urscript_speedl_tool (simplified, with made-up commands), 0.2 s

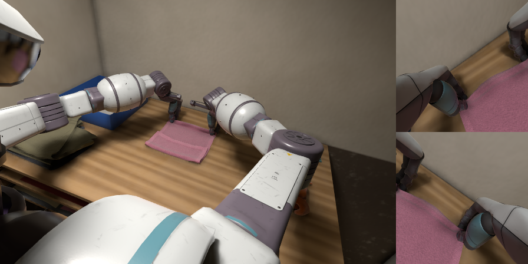R 131 663 931, 0 100 -6, 35 5 94, 3, tips 24 50 150, 30 72 153, 6 74 153. L -71 662 1022, -3 100 -6, -40 -7 -91, 0, tips 22 -45 154, 30 -65 155, 5 -63 153. Base. Camera 683, 5 58 81, 100 -9 0

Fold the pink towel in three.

right: speedl(in_tool([0.002, -0.008, -0.008, -0.02, 0.00, 0.00]), a=5)
right: rq_move(255)
right: set_thumb([0.000, 0.000, 0.000])
right: set_index([0.000, 0.000, 0.000])
right: set_middle([0.000, 0.000, 0.000])
left: speedl(in_tool([-0.001, 0.008, -0.010, 0.04, 0.01, 0.00]), a=5)
left: rq_move(255)
left: set_thumb([0.000, 0.000, 0.000])
left: set_index([0.000, 0.000, 0.000])
left: set_middle([0.000, 0.000, 0.000])
set_base([0.000, 0.000, 0.00])
